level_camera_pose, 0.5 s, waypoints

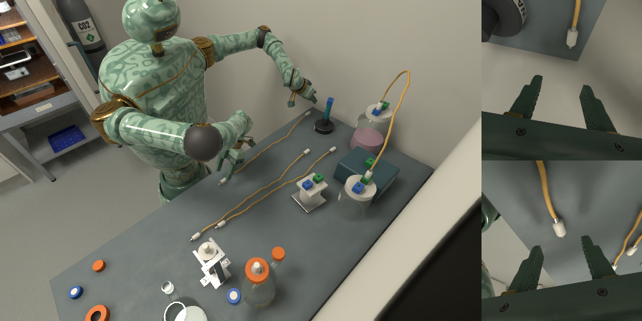R -112 717 595, -36 87 -33, 67 0 -74, 52. L 285 667 988, 53 75 39, -61 2 79, 52. Base. Camera 772, -5 74 67, 100 6 0
R472679399464587467567500426052 L571667497553575539439502579052 B500500500

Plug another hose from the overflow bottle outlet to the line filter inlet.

R471680398459581459570499429052 L571679498559571539444502583052
